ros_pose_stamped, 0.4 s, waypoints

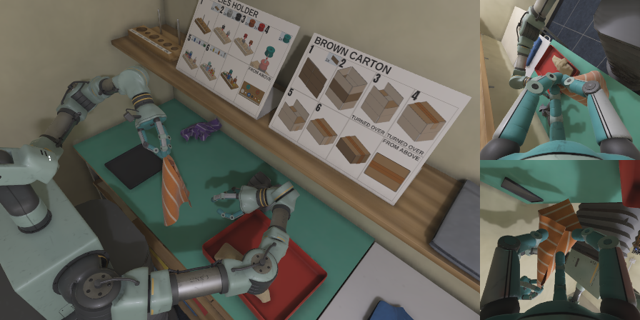R 496 -110 166, -50 75 -43, -85 -50 13, 43, tips 0 -30 147, 26 15 147, -26 15 146. L 388 21 385, -18 -79 -58, -90 38 -23, 0, tips 0 8 147, 7 3 148, 5 -8 144. Base. Camera 47 -579 1043, 53 46 -71, 70 -71 6
right_pose: {position: {x: 0.4959, y: -0.1101, z: 0.1659}, orientation: {x: -0.717, y: 0.450, z: 0.487, w: 0.215}}
right_gripper: {position: 0.0435}
right_thumb: {thumb_x: 0.0000, thumb_y: -0.0299, thumb_z: 0.1469}
right_index: {index_x: 0.0257, index_y: 0.0149, index_z: 0.1466}
right_middle: {middle_x: -0.0255, middle_y: 0.0150, middle_z: 0.1465}
left_pose: {position: {x: 0.3881, y: 0.0209, z: 0.3846}, orientation: {x: 0.447, y: -0.770, z: 0.333, w: 0.312}}
left_gripper: {position: 0.0005}
left_thumb: {thumb_x: 0.0000, thumb_y: 0.0077, thumb_z: 0.1473}
left_index: {index_x: 0.0073, index_y: 0.0026, index_z: 0.1478}
left_middle: {middle_x: 0.0047, middle_y: -0.0081, middle_z: 0.1442}
base: {forward: 0.0000, left: 0.0000, turn_left: 0.000}

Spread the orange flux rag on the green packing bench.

right_pose: {position: {x: 0.5002, y: -0.1040, z: 0.1661}, orientation: {x: -0.791, y: 0.338, z: 0.474, w: 0.187}}
right_thumb: {thumb_x: 0.0000, thumb_y: -0.0291, thumb_z: 0.1469}
right_index: {index_x: 0.0252, index_y: 0.0147, index_z: 0.1465}
right_middle: {middle_x: -0.0257, middle_y: 0.0150, middle_z: 0.1464}
left_pose: {position: {x: 0.3732, y: 0.0054, z: 0.3851}, orientation: {x: 0.408, y: -0.790, z: 0.320, w: 0.327}}
left_gripper: {position: 0.0412}
left_thumb: {thumb_x: 0.0000, thumb_y: -0.0202, thumb_z: 0.1283}
left_index: {index_x: -0.0298, index_y: 0.0174, index_z: 0.1159}
left_middle: {middle_x: 0.0261, middle_y: 0.0153, middle_z: 0.1190}
base: {forward: 0.0001, left: 0.0001, turn_left: 0.000}
